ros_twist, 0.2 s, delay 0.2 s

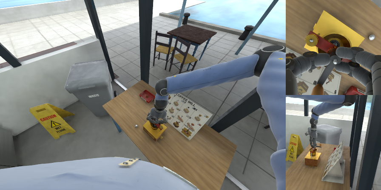R 493 21 188, 0 1 -100, 0 100 1, 7, tips 0 -16 157, 15 14 159, -15 13 159. Camera 131 18 932, 61 19 -77, 29 -96 0

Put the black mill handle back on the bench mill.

twist: {linear: {x: 0.000, y: 0.000, z: 0.002}, angular: {x: 0.00, y: 0.00, z: 0.00}}
gripper: {position: 0.006}
thumb: {thumb_x: 0.000, thumb_y: -0.033, thumb_z: 0.011}
index: {index_x: 0.000, index_y: 0.021, index_z: 0.011}
middle: {middle_x: 0.000, middle_y: 0.029, middle_z: 0.018}
